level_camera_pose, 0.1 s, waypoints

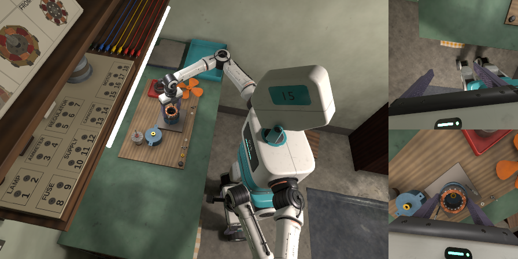R -66 1165 866, 0 100 0, 82 0 57, 88. L 190 1023 241, 0 100 0, -9 0 100, 128. Base. Camera 2103, 5 84 54, 100 -6 0
R484791466500600500582500557088 L547756310500600500491500600128 B500500500

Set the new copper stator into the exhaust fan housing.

R484791466500600500582500557078 L548756310
